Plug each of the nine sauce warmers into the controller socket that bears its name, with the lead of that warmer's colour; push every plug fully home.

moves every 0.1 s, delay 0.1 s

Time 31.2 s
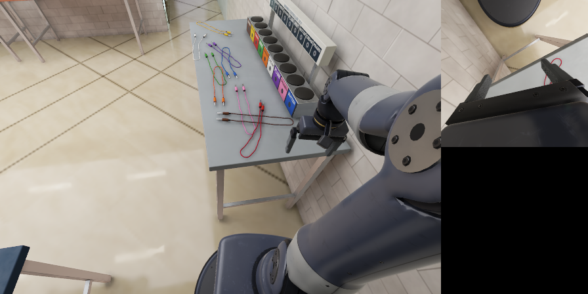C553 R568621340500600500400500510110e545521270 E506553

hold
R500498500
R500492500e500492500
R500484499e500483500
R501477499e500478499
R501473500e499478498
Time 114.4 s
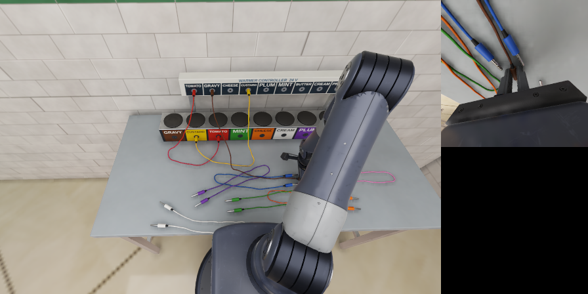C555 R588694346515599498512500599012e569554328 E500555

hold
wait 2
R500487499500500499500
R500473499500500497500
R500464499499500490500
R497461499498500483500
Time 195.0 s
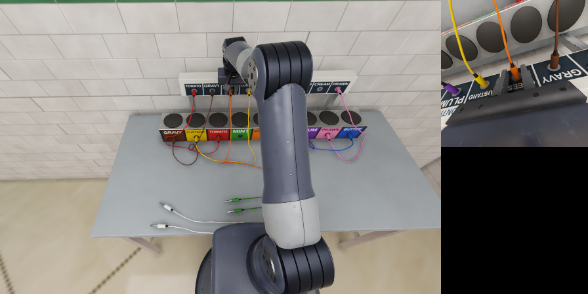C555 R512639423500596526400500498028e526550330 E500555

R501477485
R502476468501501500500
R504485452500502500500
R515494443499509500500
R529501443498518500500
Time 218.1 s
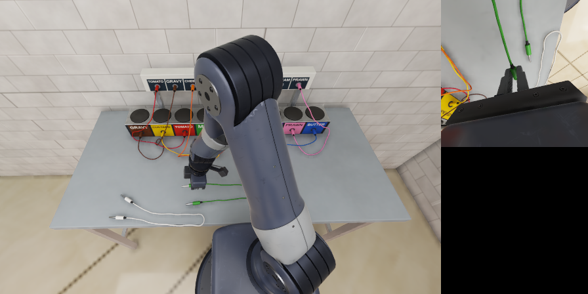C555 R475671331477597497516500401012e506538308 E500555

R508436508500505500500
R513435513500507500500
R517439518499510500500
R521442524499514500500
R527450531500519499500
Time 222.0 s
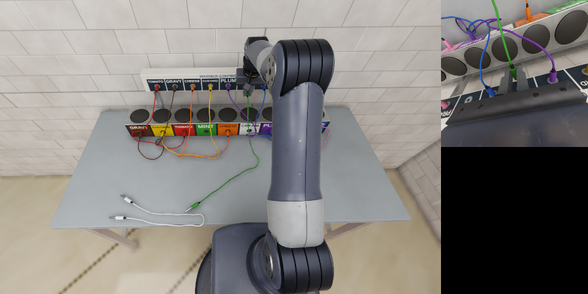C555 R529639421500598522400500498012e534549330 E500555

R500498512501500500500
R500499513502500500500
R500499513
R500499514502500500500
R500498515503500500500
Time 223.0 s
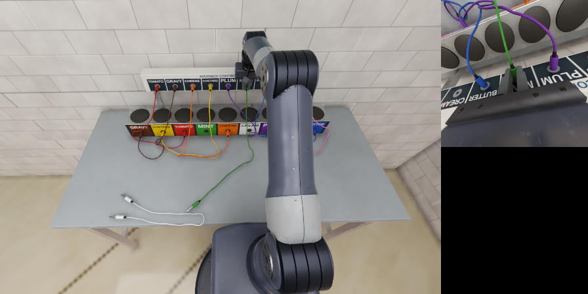C555 R529639432500597523400500498012e534557338 E500555

R501499502504500501516
hold
R501498502
hold
R500496497
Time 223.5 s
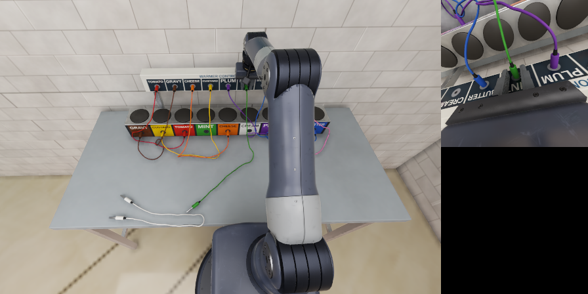C555 R529639431499597526400500498028e534556336 E500555

R500487493
R500477484
R501477466
R500485449500498500500
R492495439500490500500
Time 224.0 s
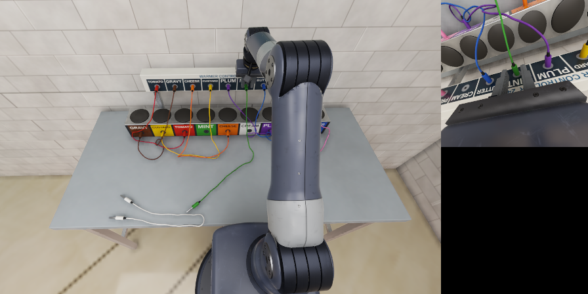C555 R529631421499596527400500498028e535542323 E500555

R483505437499482500500
R475513438498473499500
R469519441497467499500
R466521442497464499500
R466521443497464499500
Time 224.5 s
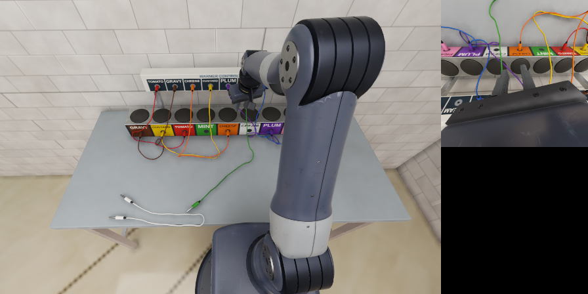C555 R519636391490597523408500460028e533531308 E500555

R466522441497463498500
R467521443498464498500
R467521443498464498500
R467521443498463498500
R468523444499463498500
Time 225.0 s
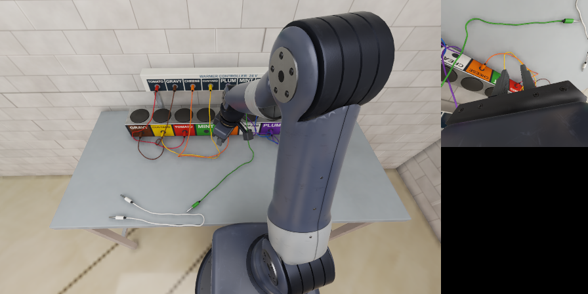C555 R500647360483598510454501411028e527528299 E500555

R469525444499463499500
R471531448499463499500
R472538451500461499500
R476544457500463499500
R480546463500465500500
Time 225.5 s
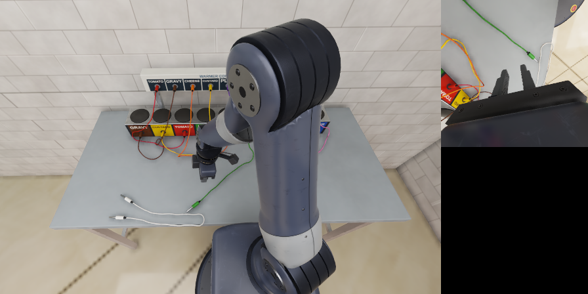C555 R484663331485599497523500403028e515531300 E500555

R485539473500472501500
R491529482500481501500
R496514491500490500500
hold
hold
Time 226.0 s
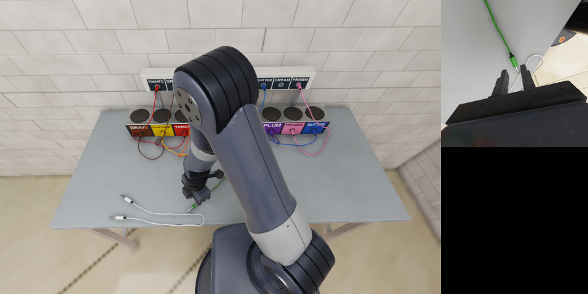C555 R477681318488599490563500423028e499542307 E500555

hold
R501500500
hold
R501506501
R501517502500498501500
R502525502
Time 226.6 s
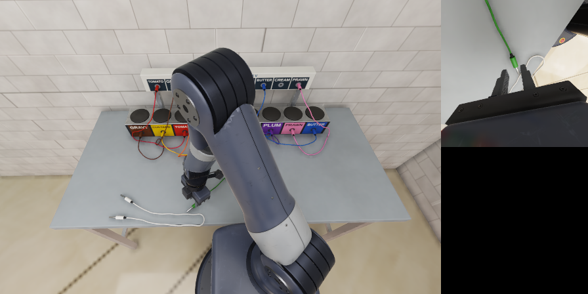C555 R476684319488599490564500423028e498543308 E500555

R502526501500499500500
R501520500500499500500
R501511500
R501505500
hold
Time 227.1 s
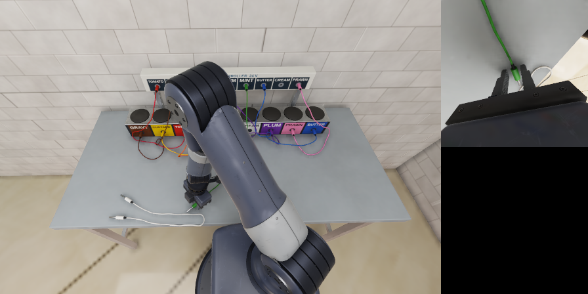C555 R477694319488599489566500424028e492552315 E500555

R501502500500500500472
hold
hold
hold
hold
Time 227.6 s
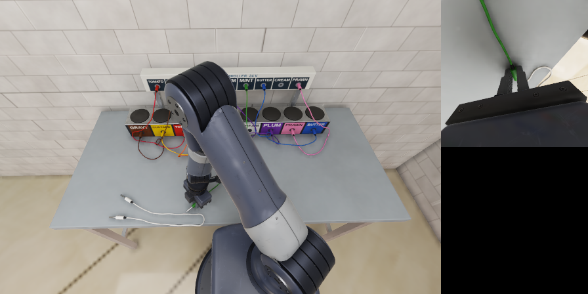C555 R477694319488599489566500424012e492552315 E500555

hold
R500488500500501500500
R501473500500503500500
R501464500500513500500
R501461503500525500500
R502457513500535500500
R504455525500542500500
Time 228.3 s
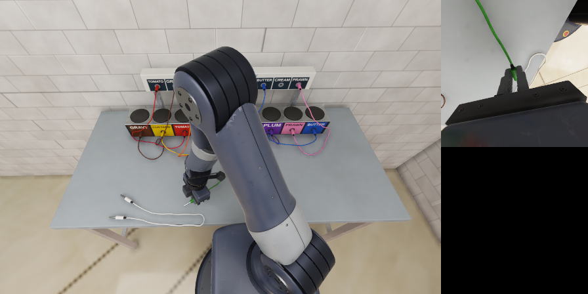C555 R477680320486599492549500413012e500541307 E500555

R505461535499546500500
R506471542499548500500
R507486546500547500500
R508498550500547500500
R508508553500547500500
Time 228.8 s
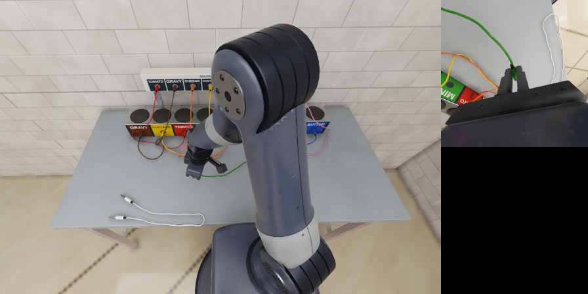C555 R479663339485599505467500405012e513532301 E500555

R509515556500547500500
R508520553500546500500
R508524551500546500500
R506528546501541499500
R504529540501534500500
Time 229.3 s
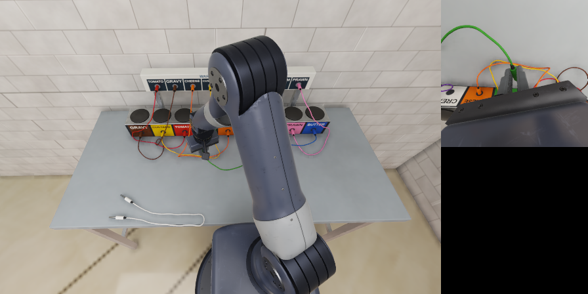C555 R483671368494599514407499464012e510543317 E500555

R502525532501521500500
R501520525500510500500
R500511512
R501503503
hold
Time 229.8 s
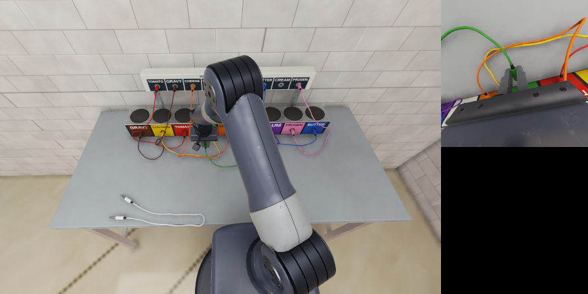C555 R484683384500599515400500498012e506557329 E500555

hold
hold
hold
R501503506
R501507513
R501508516501500500500
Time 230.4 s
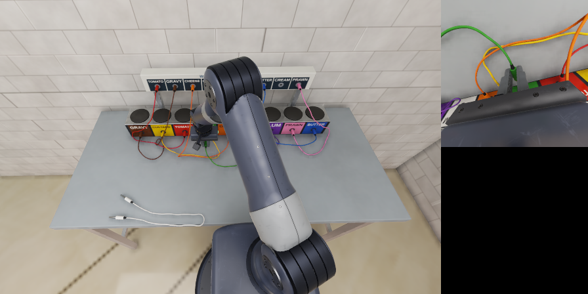C555 R484685386500599515400500498012e506558330 E500555

R500505515
R500502513
R501500511
R501499511
R500499511
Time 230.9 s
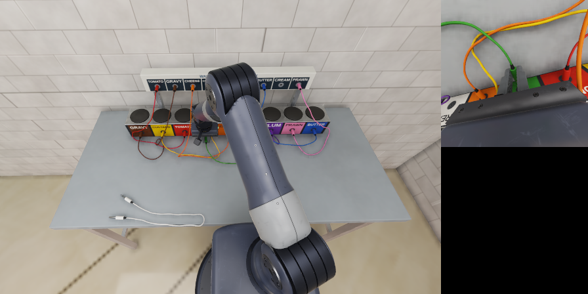C555 R484687394500599516400500498012e506564334 E500555

R500499511501500501500
R501498513502500501500
R500498514
R500498515502500500500
R500498515503500500500
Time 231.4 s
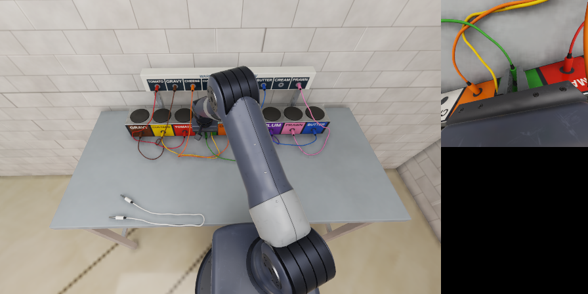C555 R484687401499599517400500498012e507567337 E500555

R500498516504500500500
R500498512
hold
hold
R500498506
R500498502504500501516
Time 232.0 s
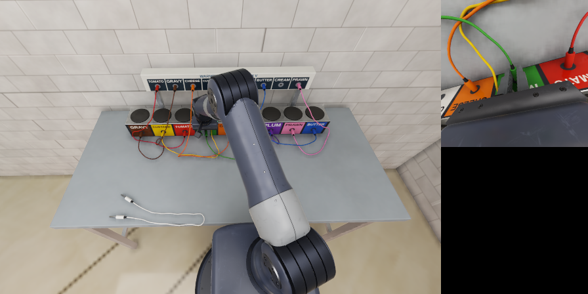C555 R484687404500599517400500498012e507569339 E500555

R500498501
hold
hold
R501496498
R501486494
